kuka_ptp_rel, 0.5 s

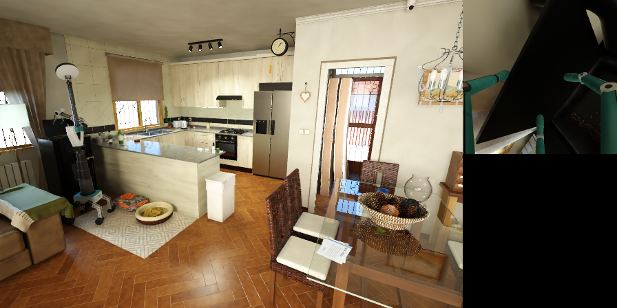R joints 104 60 -79 62 61 -72 -150, 764 -713 1335, 64 -37 -68, -59 33 -74, 114, tips 0 -71 198, 51 30 199, -51 30 199. Torso joints 427. Base. Camera -1943 3125 1762, -3 -97 -25, -100 4 0

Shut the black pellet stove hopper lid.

PTP_REL {A1 -0.91, A2 11.02, A3 1.88, A4 21.99, A5 3.72, A6 -10.19, A7 9.20}
GRIP(99.4)
SET_thumb({thumb_x 0.0, thumb_y 10.1, thumb_z 0.4})
SET_base({forward 0.3, left -0.1, turn_left 0.02})
